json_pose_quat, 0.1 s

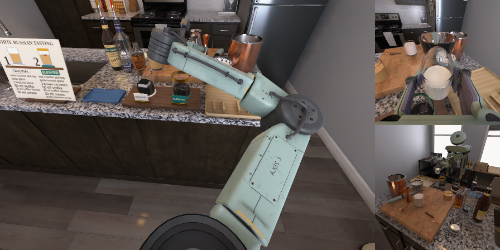R 869 28 210, 88 -33 -34, -36 -93 0, 54. Base. Head 5 45. Camera 237 7 427, 71 6 -71, 9 -100 0
{"arm": {"position": [0.869, 0.028, 0.210], "rotation": [0.103, 0.805, -0.149, 0.565], "gripper": 0.054}, "base": [0.000, 0.000, 0.000], "head": [0.088, 0.784]}

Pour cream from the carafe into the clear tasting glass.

{"arm": {"position": [0.868, 0.087, 0.212], "rotation": [0.053, 0.810, -0.126, 0.570], "gripper": 0.044}}
